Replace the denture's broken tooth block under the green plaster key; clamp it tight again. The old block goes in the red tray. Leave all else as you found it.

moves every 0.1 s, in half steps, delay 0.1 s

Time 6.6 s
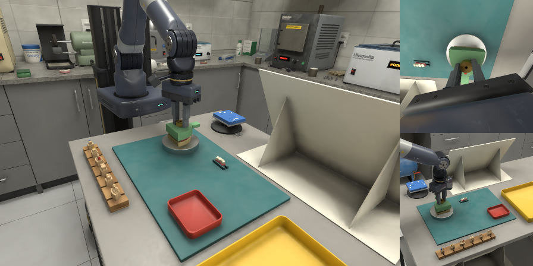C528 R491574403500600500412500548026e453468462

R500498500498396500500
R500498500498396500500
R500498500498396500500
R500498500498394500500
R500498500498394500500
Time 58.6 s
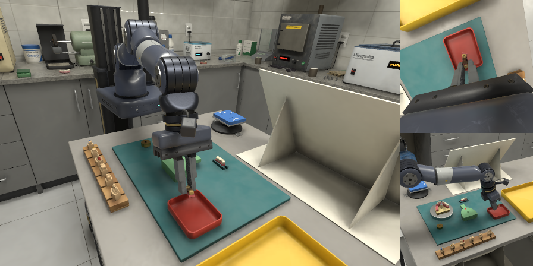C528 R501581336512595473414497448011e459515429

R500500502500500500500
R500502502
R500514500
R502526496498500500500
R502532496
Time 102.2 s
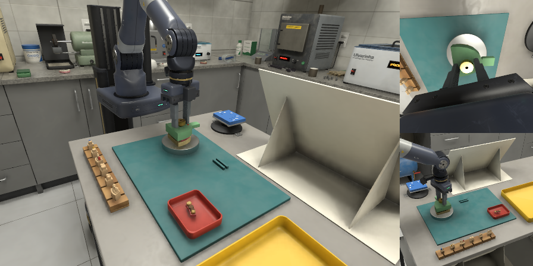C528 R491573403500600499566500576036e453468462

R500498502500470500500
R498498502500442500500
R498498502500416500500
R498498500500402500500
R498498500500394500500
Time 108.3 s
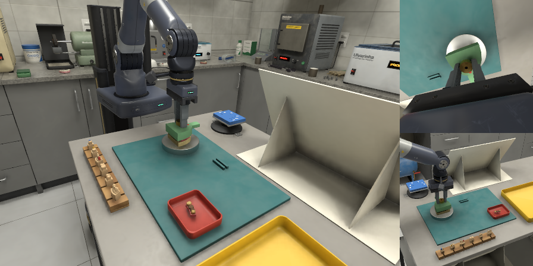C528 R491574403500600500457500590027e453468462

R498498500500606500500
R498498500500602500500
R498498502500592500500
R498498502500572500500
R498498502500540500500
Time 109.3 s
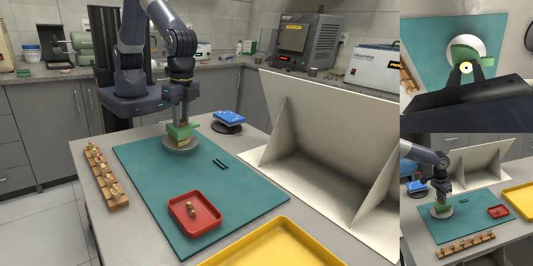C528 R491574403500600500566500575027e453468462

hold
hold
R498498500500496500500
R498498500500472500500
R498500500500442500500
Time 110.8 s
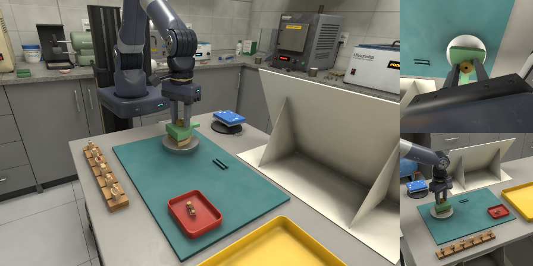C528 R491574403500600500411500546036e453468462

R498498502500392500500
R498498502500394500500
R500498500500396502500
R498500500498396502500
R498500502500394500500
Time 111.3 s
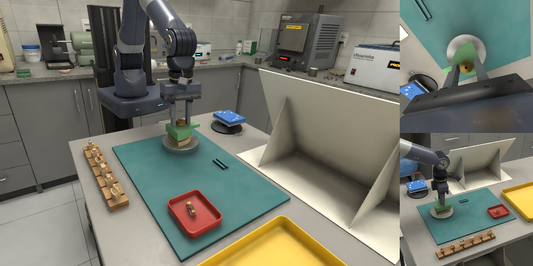C528 R491573403500600500415500448036e453468462

R498498502500394500500
R500498500500396500500
R500498502500394500500
R498500502500394500500
R498500502498392500500
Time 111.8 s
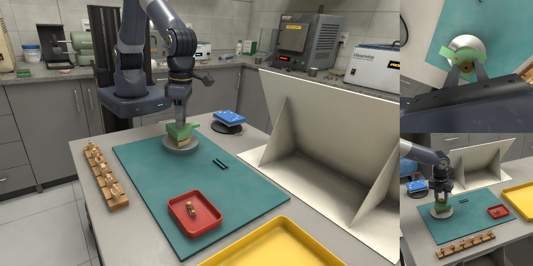C528 R491573403500600500498500400036e453468462

R498498500498392502500
R498498500498392502500
R500498500500392500500
R498498502500396500500
R498500502500410500500
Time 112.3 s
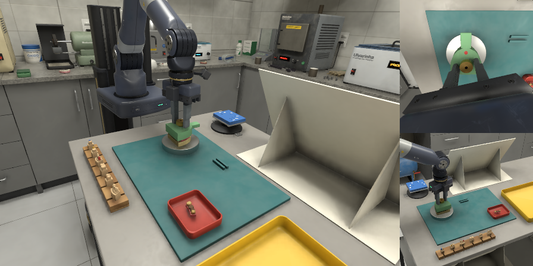C528 R491573403500600500584500446036e453468462

R498500502500426500500
R500498500500458500500
hold
hold
R498500502500500500485
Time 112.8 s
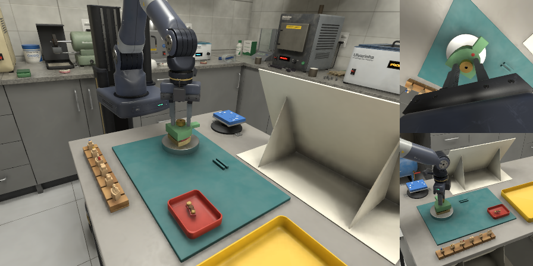C528 R491573403500600500600500496036e453468462

hold
hold
hold
hold
hold
R498498500500530500500
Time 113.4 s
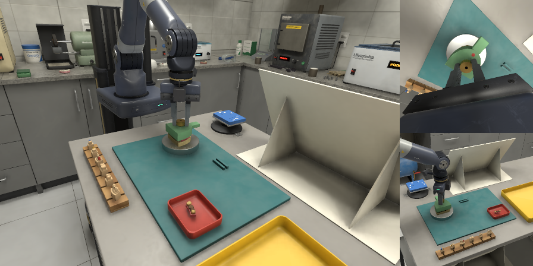C528 R491574403500600500600500497026e453468462

R498498500500562500500
R498498502500584500500
R498498502500598500500
R498498502500604500500
R498498500500608500500
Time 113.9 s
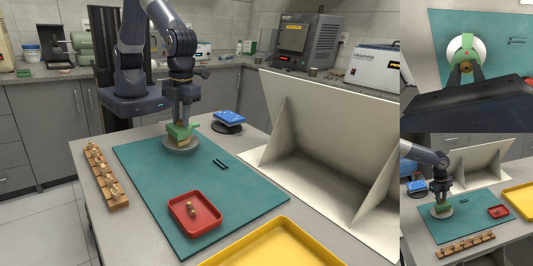C528 R491574403500600500574500433026e453468462

R498498500500606498500
R498498500500606498500
R498498500500608500500
R498498500500606500500
R498498500500608498500
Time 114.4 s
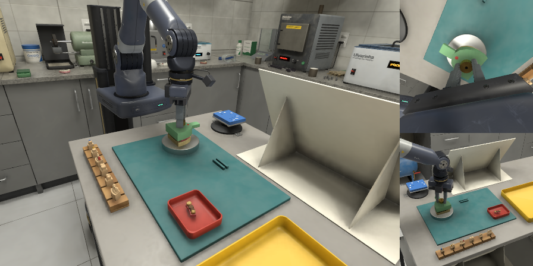C528 R491574403500600500482500402026e453468462

R498498500500606498500
R498498500500606500500
R498498500500606500500
R498498500500604498500
R498498500500606498500
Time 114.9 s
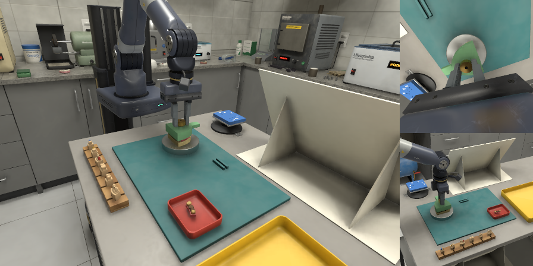C528 R491574403500600500407500463026e453468462

R498498500500606498500
R498498500500608498500
R498498500500606498500
R498498500500608498500
R498498500500606498500
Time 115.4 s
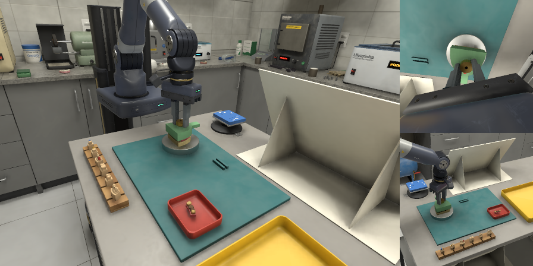C528 R491574403500600500419500558026e453468462

R498498500498608498500
R498498500498608498500
R498498500500606500500
R498498500500608500500
R498498500500604498500
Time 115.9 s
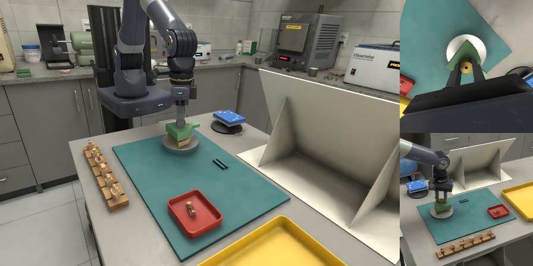C528 R491574403500600500507500600026e453468462

R498498500500590498500
R498498500500572500500
R498498502500540500500
hold
hold
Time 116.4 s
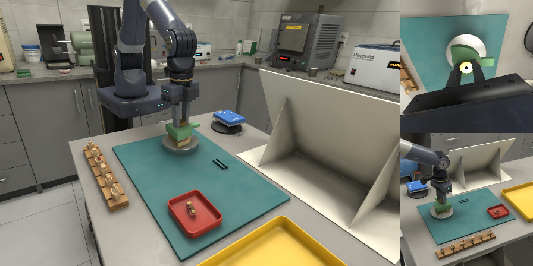C528 R491574403500600500565500576026e453468462

hold
R498498500500500500510
hold
hold
hold
R500500502500484500500
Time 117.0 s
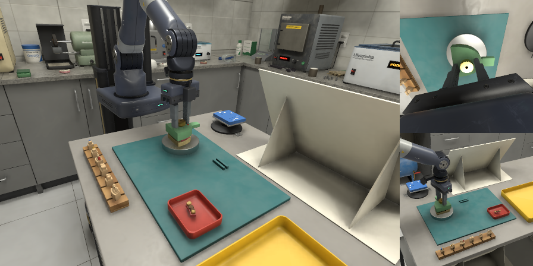C528 R491574403500600500565500576036e453468462

R500500502500456500500
R498498502500428500500
R498498502498408500500
R498498502498398500500
R498498502500394500500
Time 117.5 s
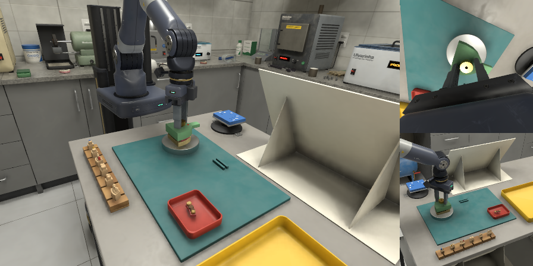C528 R491574403500600500522500598036e453468462

R498498500500394502500
R500498500500394502500
R500500502500394500500
R498500502500394500500
R498498500500394500500
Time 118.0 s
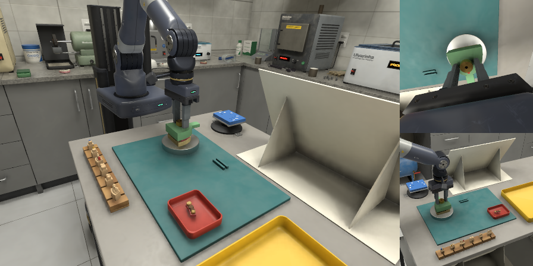C528 R491574403500600500428500570036e453468462

R498498500500394500500
R498498500500392500500
R500498502500394502500
R500500502500392502500
R498500502500394500500
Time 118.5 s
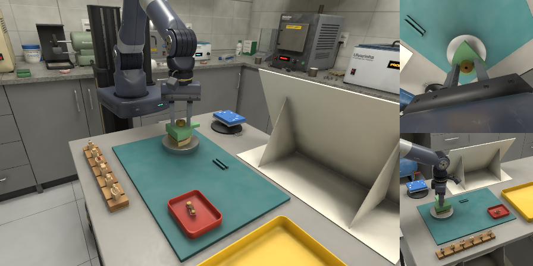C528 R491574403500600500403500476036e453468462

R498498500500394500500
R498498500500394500500
R498500502500394500500
R498500502498394500500
R500498502498394500500
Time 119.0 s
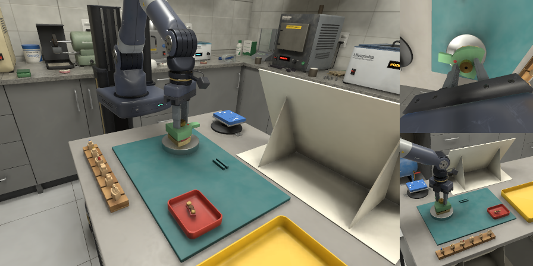C528 R491574403500600500469500405036e453468462

R500498502500392502500
R498498500500392502500
R498498500500394500500
R498498500500392500500
R498498502500394500500
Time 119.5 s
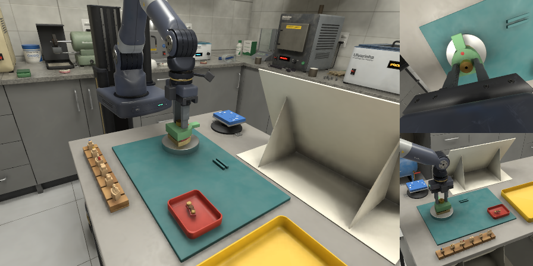C528 R491574403500600500564500423036e453468462

R500500502500402500500
R500500500498418500500
R498498500498444500500
R498498502500472500500
hold
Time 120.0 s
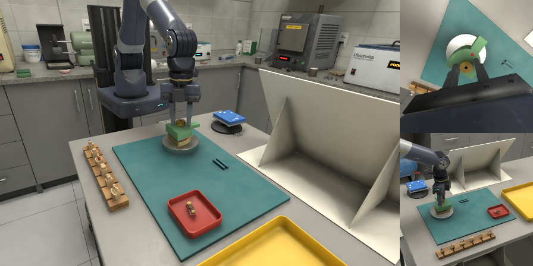C528 R491574403500600500600500494036e453468462

hold
R498498502500502500484
hold
hold
hold
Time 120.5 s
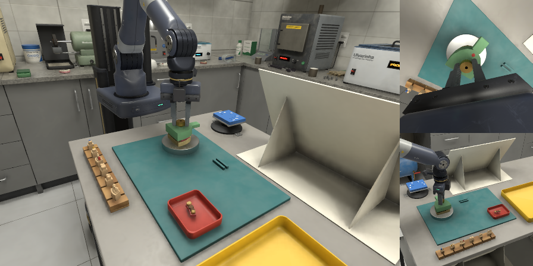C528 R491574403500600500600500496027e453468462

hold
hold
R498500500500528500500
R498500500500560500500
R498500500500584500500
R498500500500600498500
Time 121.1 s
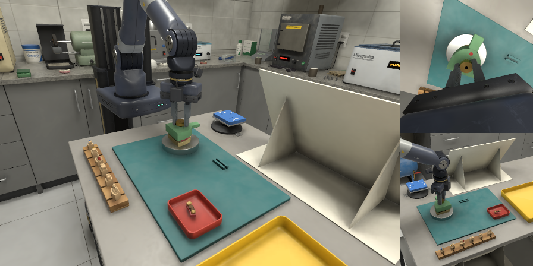C528 R491574403500600500595500467027e453468462

R498500500500608498500
R498500500500606498500
R498500500500608500500
R498500500500608500500
R498500500500608500500
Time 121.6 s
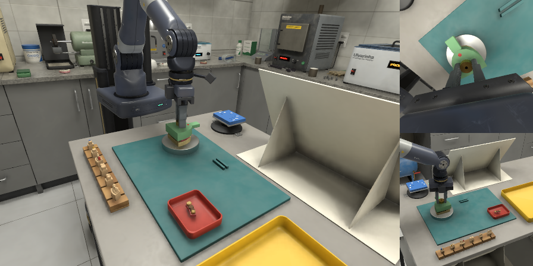C528 R491574403500600500523500403027e453468462

R498500502500606498500
R498500502500606498500
R498500502500606500500
R498500502500606500500
R498500502500606498500
